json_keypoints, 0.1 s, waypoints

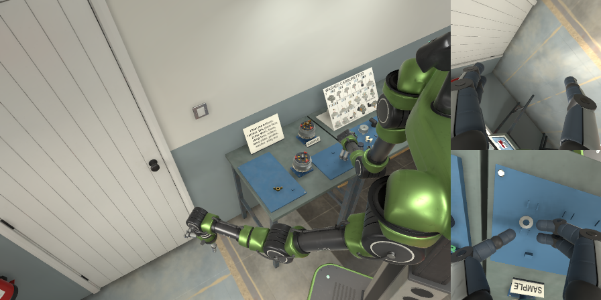R 211 -659 855, -1 -4 -100, 30 95 -4, 30, tips 0 -24 130, 12 23 131, -12 23 131. L 727 220 1018, 48 0 -88, -88 0 -48, 126, tips 0 75 145, 12 -74 147, -12 -74 147. Base. Camera 211 614 2184, 40 -58 -71, -89 -43 -15
{"right": {"points": [211.8, -654.5, 975.0, 203.4, -682.7, 856.0, 218.4, -635.3, 854.1], "thumb": [0.0, -23.8, 129.8], "index": [11.5, 23.0, 130.6], "middle": [-11.5, 23.0, 131.0]}, "left": {"points": [669.6, 219.9, 1123.8, 662.7, 220.1, 983.5, 791.1, 220.1, 1053.3], "thumb": [0.0, 75.2, 145.4], "index": [11.5, -74.1, 146.5], "middle": [-11.5, -74.1, 146.5]}, "base": [0.0, 0.0, 0.000]}

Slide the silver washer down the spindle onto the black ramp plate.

{"right": {"points": [210.4, -654.0, 954.3, 201.6, -683.0, 835.4, 217.1, -634.0, 833.4], "thumb": [0.0, -24.7, 129.7], "index": [11.5, 24.1, 130.5], "middle": [-11.5, 24.3, 131.2]}, "left": {"points": [669.4, 219.9, 1123.3, 662.7, 220.0, 983.0, 791.0, 220.0, 1052.9]}, "base": [-0.5, -0.6, 0.000]}
